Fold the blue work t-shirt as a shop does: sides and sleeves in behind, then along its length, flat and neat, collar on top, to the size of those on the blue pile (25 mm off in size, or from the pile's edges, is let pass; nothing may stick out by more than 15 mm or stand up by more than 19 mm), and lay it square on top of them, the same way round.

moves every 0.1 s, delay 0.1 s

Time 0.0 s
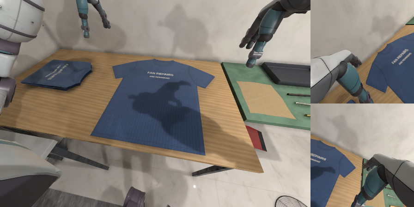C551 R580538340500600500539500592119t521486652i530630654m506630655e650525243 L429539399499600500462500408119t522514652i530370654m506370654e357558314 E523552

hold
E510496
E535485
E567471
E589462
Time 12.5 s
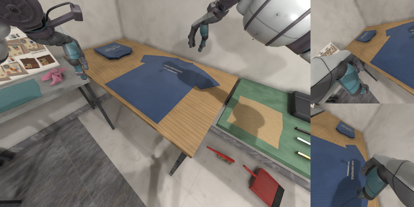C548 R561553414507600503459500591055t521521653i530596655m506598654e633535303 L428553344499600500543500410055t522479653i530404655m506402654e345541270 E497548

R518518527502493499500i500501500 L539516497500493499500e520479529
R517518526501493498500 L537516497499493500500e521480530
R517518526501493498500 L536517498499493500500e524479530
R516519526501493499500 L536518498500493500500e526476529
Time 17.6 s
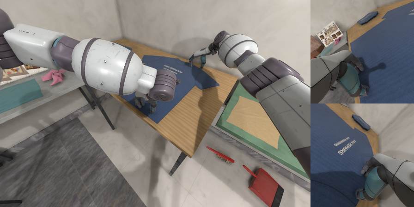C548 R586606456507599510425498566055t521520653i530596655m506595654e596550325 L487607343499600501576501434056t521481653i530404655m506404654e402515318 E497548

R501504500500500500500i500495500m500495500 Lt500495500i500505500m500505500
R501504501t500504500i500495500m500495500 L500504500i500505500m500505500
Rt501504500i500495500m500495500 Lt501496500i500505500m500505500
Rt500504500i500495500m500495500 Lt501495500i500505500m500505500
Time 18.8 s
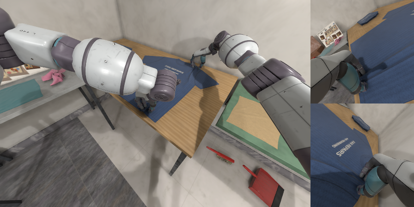C548 R586606455506599511425497566026t521532654i530581655m506577654e597551325 L487607342499600501576501434028t521469654i530421655m506421655e402515318 E497548

Rt500506500i500493499m500495500 Lt500493500i500507500m500505500
Rm500495500 Lt500493499i500507499m500505500
Rt500504500i500495500m500495500 Lt500493499i500508499m500505500
Rt500506500i500495500m500495500 Lt500493499i500507499m500505500
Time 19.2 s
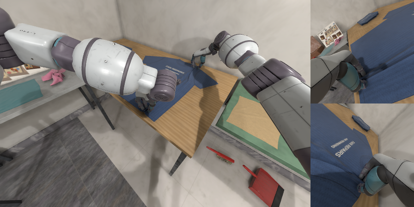C548 R586606455506599511425497566014t521537654i529574655m506571655e597551325 L487607342499600501576501435014t521462654i530428655m506427655e402515318 E497548

Rt500506500i500495500m500495500 Li500506500m500505500
Rt500506500i500494500m500495500 L500504501500500500500t500495500i500506500m500505500
Rt500507500i500494500m500495500 Lt500495500i500506500m500505500
Rt500508499i500493499m500494499 Lt500494500i500507499m500506500
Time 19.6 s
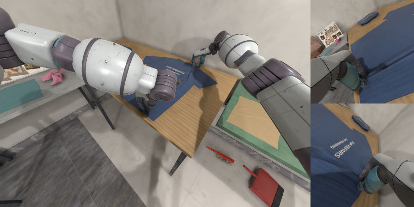C548 R586606455506599511425497566005t522542654i529570655m506565655e597551325 L487607343499600501576502435005t521458654i530433656m506432655e402515318 E497548

Rt500508499i500492499 Lt500498499m500506499
Rt500505499i500495499m500498499 Lt501492498i500507498m500503499
Rt501516495i500489496m500495497 Lt502480494i499514495m500506497
Rt502527490i499482492m501490495 Lt503469489i499520491m500509495
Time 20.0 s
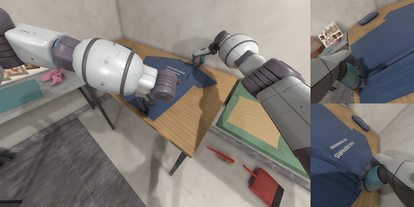C548 R586606455506599511425497566000t522543655i530565656m506563655e597551325 L487607343499600501576502434001t521458654i530437655m506436655e402515318 E497548

Rt503536486i499479490m501488494 Lt504466487i499522490m501510494
hold
Rm501488494 Li500523490
L499504500
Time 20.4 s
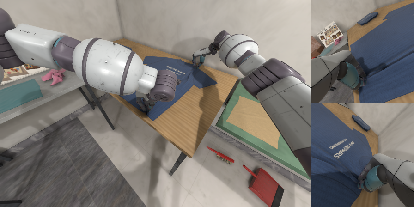C548 R586606455506599511425498566000t522545654i530566656m506563655e597551325 L487607343499600501576501434000t520456654i528436655m506437654e402515318 E497548

Lm500509495
hold
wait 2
R501501500 L500501500
R501497500 L500496500
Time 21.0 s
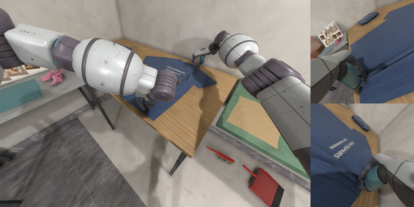C548 R586606455506599511425497566000t522545654i530566656m506563656e597551325 L487607343499600501576501434000t521456654i530436655m506438654e402515318 E497548

R501490501 L499489501
R500483500t503532487i499479491m500488494 L499483500
R499478499t502525491i499484493m500491495e503497500 L500479499e500484497
R500477500t501519494i500488496m500493497e504489500 L500478499e503473495
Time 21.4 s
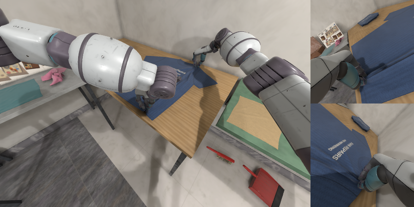C548 R587602455506599510425498566000t522545654i529566656m506563656e598549324 L487602342499600501576501435000t521455654i530436655m506438653e401513317 E497548

R500478501 L499477501e504467493
R500476501t501520493i500486495m501493496 L498477502e502474493
R499478500t501519494i499487495 L498477502e497481493
R499478501 L497478502
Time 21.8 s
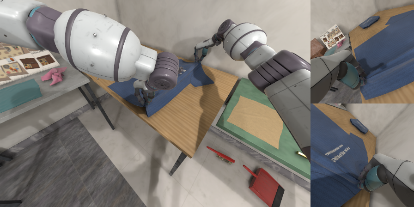C548 R586591455506599511425498566000t522544655i530565656m505563656e599544324 L487592342499600501576502434000t521455654i530436655m506439653e402501314 E497548

R499478501m501493497 L496478502
R498477502 L495478503
R498478502 L494477504
R497477502 L494478504
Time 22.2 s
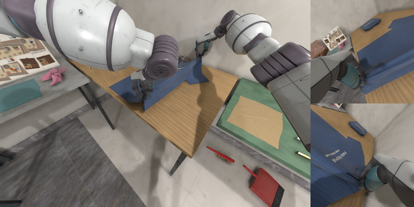C548 R586582456506599511425498566000t522544655i530565656m506563656e598539325 L485582343499600501576501435000t521455654i530436655m506439653e399495311 E497548

R497479501 L494480504500500501500e494486492
R498481501 L495482504
R500486501 L496486503
R499491501 L497491502
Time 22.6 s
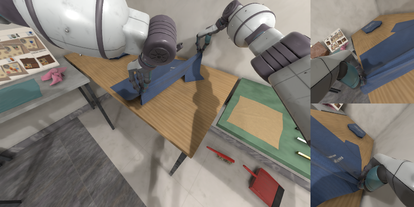C548 R585572456506599511425498566000t522544655i530565656m506563656e595533326 L483573345498600501576502434000t521455654i530436655m506439653e396490308 E497548

R499495501 L498496501
hold
hold
L501500500
